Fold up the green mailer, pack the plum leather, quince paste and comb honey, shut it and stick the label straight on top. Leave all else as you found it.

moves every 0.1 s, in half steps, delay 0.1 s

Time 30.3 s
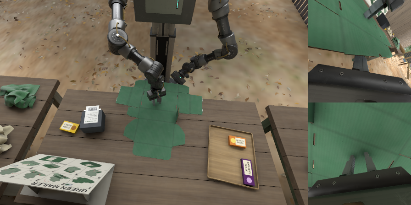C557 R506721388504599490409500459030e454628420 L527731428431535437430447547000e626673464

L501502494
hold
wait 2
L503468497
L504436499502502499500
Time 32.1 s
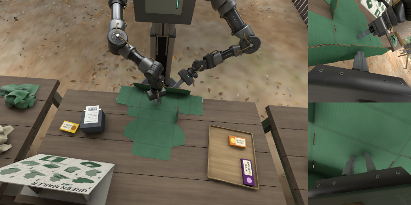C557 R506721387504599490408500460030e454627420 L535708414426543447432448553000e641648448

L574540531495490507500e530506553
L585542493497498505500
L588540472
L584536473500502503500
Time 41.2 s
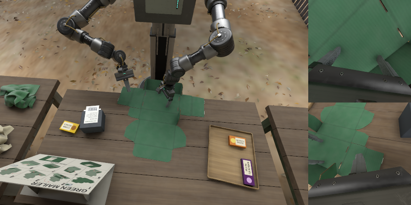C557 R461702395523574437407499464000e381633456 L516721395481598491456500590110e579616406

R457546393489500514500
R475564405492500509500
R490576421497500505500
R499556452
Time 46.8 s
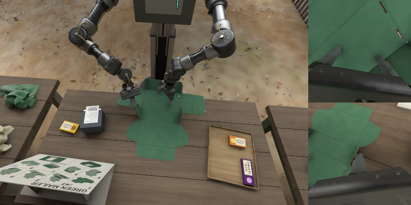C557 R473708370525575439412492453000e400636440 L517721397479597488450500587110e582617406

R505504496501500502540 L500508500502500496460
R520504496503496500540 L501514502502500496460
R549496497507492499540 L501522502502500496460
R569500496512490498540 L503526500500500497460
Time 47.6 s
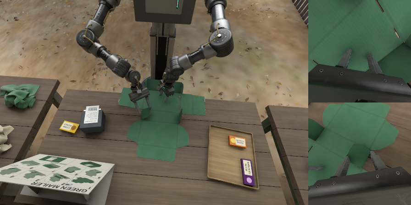C557 R489710369530580449416497445070e413637432 L516721398481598490450500587040e579617406

R522546492
R513538494 L503526497499500498500
hold
R497494497
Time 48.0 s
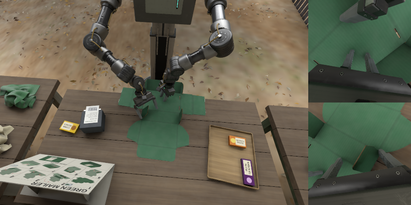C557 R494718368533582452418499442110e420641431 L516721398482598489450500587033e579617406

R482460497499498496500
R475438497496494488500
R473444499491488479500
R478460502487484472500 L503518497
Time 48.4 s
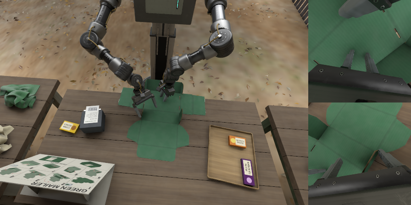C557 R492711368536580451419500441110e414638432 L516721398482598489450500587033e579617406

R480466504486482470500 L503502497
R480464504485482469500 L503492495500502500500
R481462505485482469500 L503492487497508503500
R482464507485482469500 L501494486497512505500
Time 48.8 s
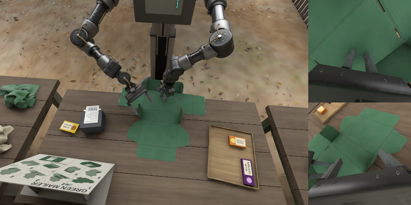C557 R487703369556566450428510431110e400638440 L516720397482598490451500587031e580617406

R485466504483482470500 L501500486497514505500
R490476500483482470500 L500502484498514507500
R497484493483482470500 L499504483498514507500
R504494486485482469500 L501504482497512505500
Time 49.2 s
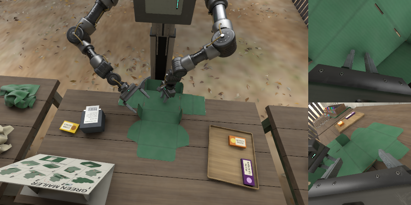C557 R484696370575546452440515421110e394640447 L516720395477597490459500591031e582616406

R513502482485482469500 L502502483497512505500
R513504482487486474500 L500504487498510504500
R510504490 L499510493500506503500
L499516498
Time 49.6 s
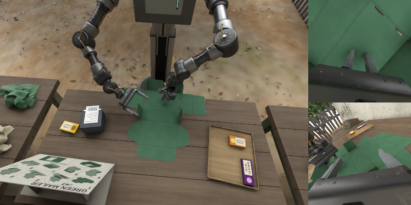C557 R486696367588524458454518413110e399647447 L517720391473596490467500594031e584616406

L500528500
R499502498500500500500 L500534500
R499504496 L500536500
hold
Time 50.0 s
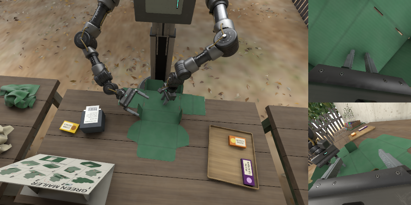C557 R486695367588522459455517413110e401648447 L517721391472595490468500595031e585617406

hold
hold
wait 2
R499504493
R498506488
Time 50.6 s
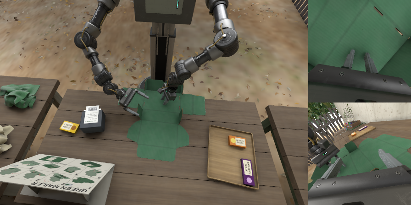C557 R486696367588522459455517413110e400648447 L517721391472595490468500595031e585617406

hold
hold
hold
R509530492
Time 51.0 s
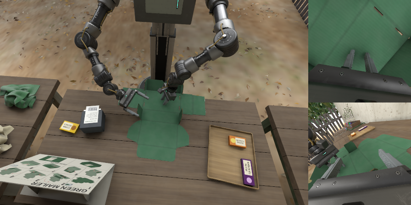C557 R486696366588522459455517413110e401648446 L517721391472595490468500595031e585617406

R522554490
R530568489
R527562489502500499500
R515542503
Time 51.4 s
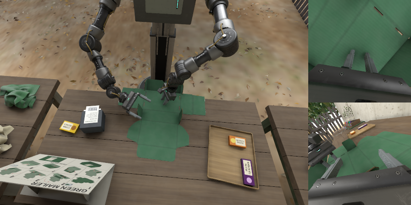C557 R490704365588522459455517412110e408652445 L517721391472595490468500595031e585617406

R507516518
R501490527493500501500
R501474530487498500500
R503470536486494499500
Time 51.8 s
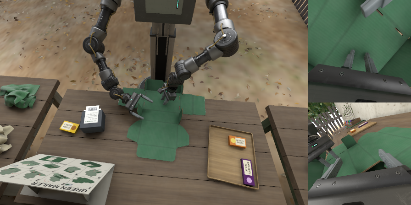C557 R492707369588521458455516412110e409655447 L517721391472595490468500595031e585617406

R504468543489492496500
R503470552494490492500
R501474556500490490500
R501482558502490490500
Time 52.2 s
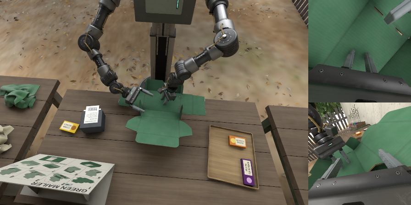C557 R493700377591516461460509409110e401654451 L517721391472595490468500595031e585617406

R501490558502490490500
R501498558504488489500
R500502554507488489500
R502508550512490490500
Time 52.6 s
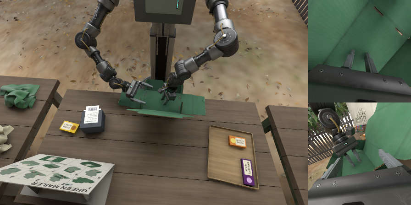C557 R494697389594510468467511406110e396654456 L517721391472595490468500595031e585617406

R501514546515492493500
R501520540506492498500
R501526533496492501485
R499522508
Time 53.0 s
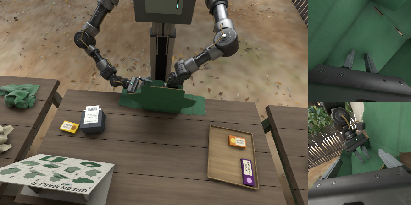C557 R494698399596507474473517405110e394655460 L517721391472595490468500595031e585617406

R499516486503498500467
R498516476503500500500
R499518473498504501476
R499520473495506504500
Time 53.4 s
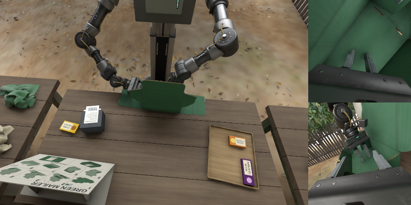C557 R494699399597506476475514404076e395655459 L517721391472595490468500595031e585617406

R499518473493508503482
R497520474488508504500
R498520478484508505496
R496522485487506506500
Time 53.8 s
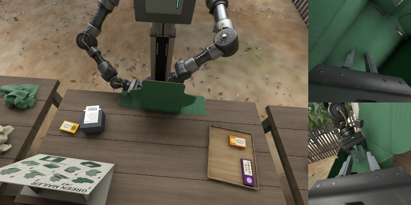C557 R494700395595507470470507405043e397656459 L517721391472595490468500595031e585617406

R497524490493502503500 L500528500
R497524493 L500492503
L503448507
L513406507
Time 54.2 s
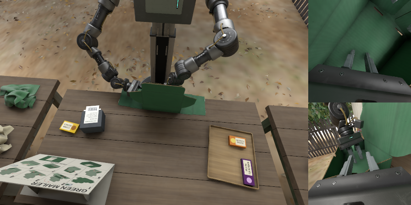C557 R494701394594506468468497405039e397657459 L517720392472596491468500595031e585617406

L530396512e545416495
L548406515e555420502
L562420517501500502500e573430508
L570444520496496511500
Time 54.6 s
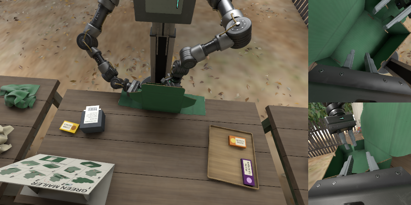C557 R494701394594506468468497405039e397656459 L522700394472596490467501595031e594601405

L573466521491490520469
L576486521486488527500
R497522497 L577496522484486531500
L579502524484486531500
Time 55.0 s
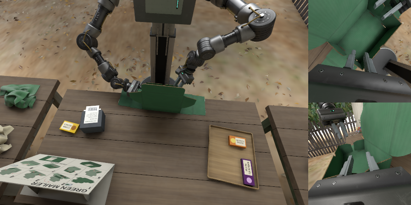C557 R494701394594506468468497405039e397657459 L537691399462591482462502593018e618598412

L577504522484486531500
L577510522484486531500
L574514522484486534500e608552631
L573522521482486532500
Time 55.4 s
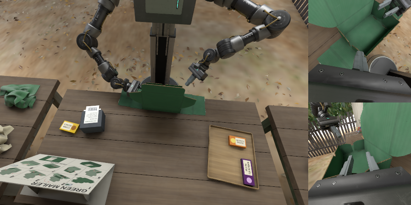C557 R494701393594506468468497405039e397657459 L553692405446577467452504588000e648609433

L570530520482486532500
L568540520482486532500
L561548518482484532500
L550550514485478525500
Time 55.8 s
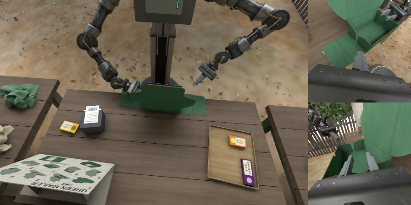C557 R494701393594506468468497405039e397657459 L568697410434559453443502582000e662618456

L533546506487474518500
L520542502489468512500
L511540501489464509500
L509540498491462508500
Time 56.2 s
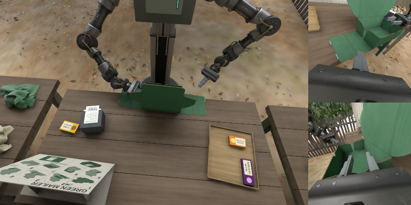C557 R494701393594506468468497405039e397657459 L576706412436544436430501571000e662630463

L506544498492462506500e455586505
L505544496492462506500e449588507
L503544497492464506500
L503528497495476504500
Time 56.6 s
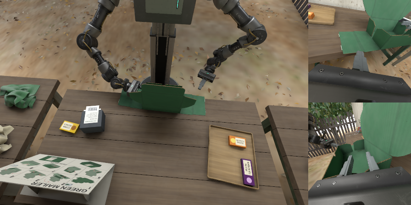C557 R494701393594506468468497405039e397657459 L579714413453537419414501550000e654646465

hold
hold
hold
hold
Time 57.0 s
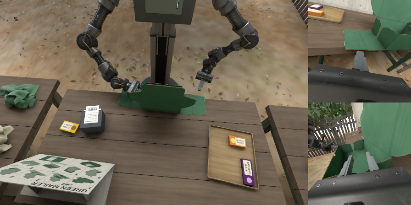C557 R494701393594506468468497405039e397657459 L579717414462534414409501541000e650653467

hold
L496502495
hold
hold
hold
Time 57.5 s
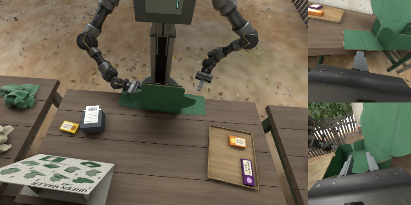C557 R494701393594506468468497405039e397657459 L579717413461534414409501541000e649653467

R505524496501498502497 L498528494
R512526496495494504500 L496552488501498502500
R517528496495492504500 L491558476
R519526495497490503507 L487546464
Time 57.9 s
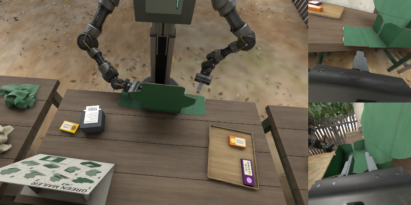C557 R496701393595506469470492405035e398657458 L578724412462534414409500541000e647656467

R519528495498490501500 L479528452
R516530495500492503500 L477508446
R507528497 L483500460e490496472
hold
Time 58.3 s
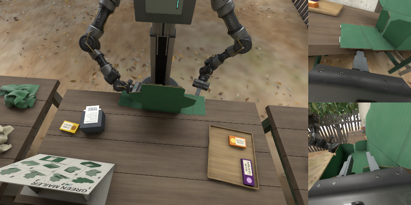C557 R500701392596507474475488404041e402656454 L574728403462533414408500540000e642660464

hold
hold
L500502497
hold
hold
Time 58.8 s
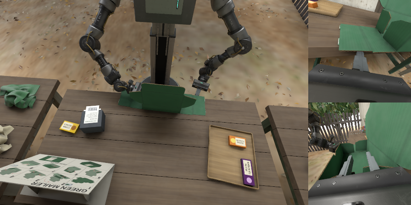C557 R500702392597507475476488404041e402656453 L574728403462534414408500540000e641660462

L505474493510500502500
L510444487515500506500
L510422474520500509500
L504418466523500510510
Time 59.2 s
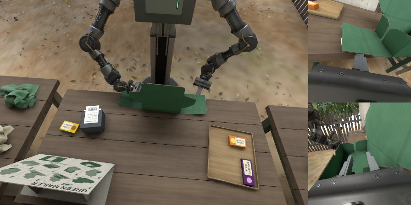C557 R500702392597507475476488404041e402656453 L575721402461539416408495540000e646654461

L492408471525500508500
L476404483526500510520e538412477
L456408490527500511500
L438420493527500511510
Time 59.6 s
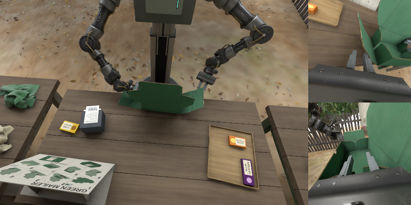C557 R500702392596507474475488404040e402656453 L573702398459550424409482537020e655637456

L428440497527500511500
L434458494527500511510
L492492486527500511500
L555522479526500510510
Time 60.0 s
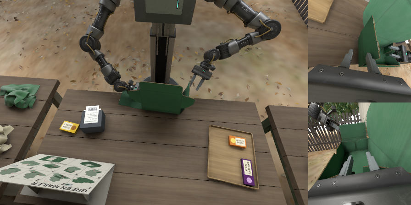C557 R501702392596507475476488404040e403656453 L560691398454560434411468533040e654627447

L578540476525500508500
R491524502503500500500 L563542473519500508500e516470510
L547540469515500506500
L538536467514500504505
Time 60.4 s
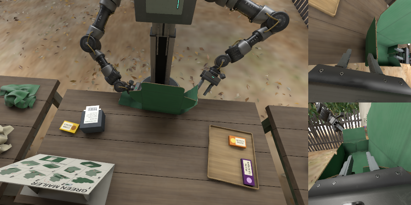C557 R501702392597507475476488404040e403657453 L574698393451566444413458527050e658618450

L523524456521500506500
L498506447525500508505
L464476455525500508500
L430454477525500508506
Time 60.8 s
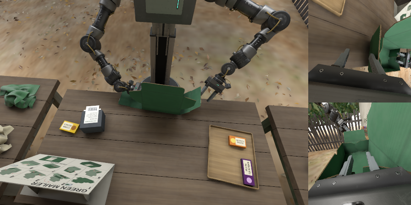C557 R501702392597506475476488404040e403657453 L577701384447571454416450520060e657616446

L414452495521500506500
L411464505517500505505
L409482509515500506500e456492448
L407496509512500506500
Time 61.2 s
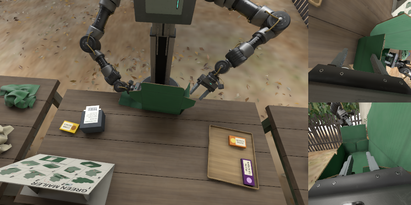C557 R501702392597506475476488404040e403657453 L560692384444574464418444513070e650612436

L408518507508500504500
L415532507506500501505
L438538503502500490500
L462538500498500478500
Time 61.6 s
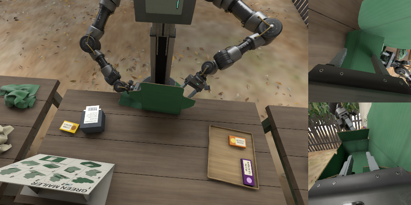C557 R501702392597506475476488404040e403657453 L543696386443575468419442509075e638615426

L474536500497500471500
L480536501498500468496
L486534499496500467500
L495534497496500467500e426488459
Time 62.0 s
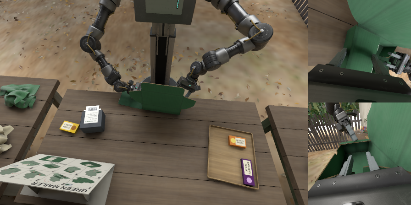C557 R501702392597506475476488404040e403657453 L538703387458584466409459510075e625616418

L495536497498502468500
L495538497498502468489
L499534496497500471500
L497532497500500477500
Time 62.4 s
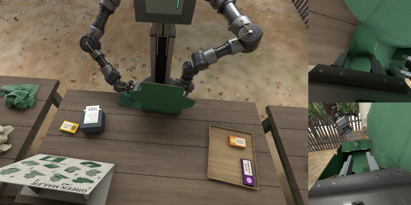C557 R501702392597507475476488404040e403657453 L539708387478590463402481511061e610614410

L500532497499500480500
L503532497499502480489
L510536497499502480500
L510538497500500487490
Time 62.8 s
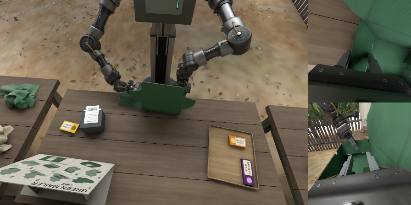C557 R501702392597507475476488404040e403657453 L540712386493592461401497512051e598615407

L516530495501500492489
L516518495500500497460
L516510495502500499461
L510508497
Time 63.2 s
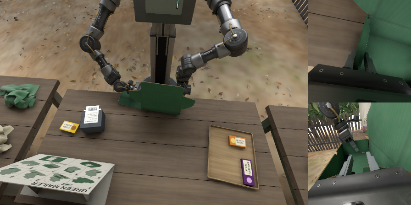C557 R501702392597507475476488404041e403657453 L543716386497592461401502512020e596617407

hold
hold
hold
R478508505
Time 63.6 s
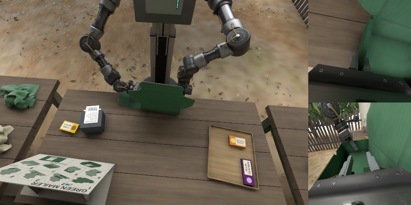C557 R500702392597507475476488404041e403657453 L544716386495592461401500513009e599617408

R462490507 L499506496
R455466508
R463450512502502499500
R458462524507512505500e439464529 L504500502
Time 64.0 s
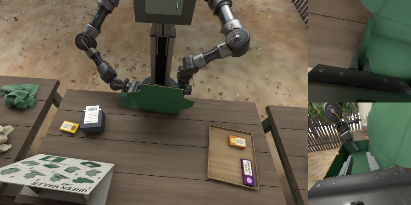C557 R494698393596507475475490404042e397654455 L543716386495592461401500513009e598617408

R447494543513524513500e430470554 L508496504
R439512552514530514500e430478569 L506494508500496497500
R436516557515532516500 L504496515
R436516557515532516500 L501500520499494498500
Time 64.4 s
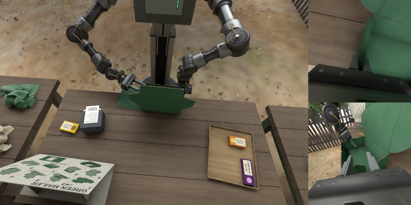C557 R483696402590518460460495408042e384647465 L544715387497592461401501510009e597616407

R436514554515532516460 L502502519
R439514555517532515500 L504508515500496500500
R439516555517532515500 L503512510
R440520553515532516500 L502512506
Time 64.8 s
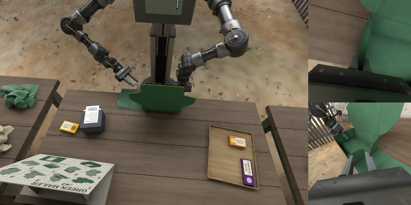C557 R470699413576533444441500420026e373643479 L544716390498592461400501507009e597617408

R442522549515532516500 L503510503
R453528538510534510500 L501514502500500497500
R466532528504536505500 L501518502
R480536516497536500500
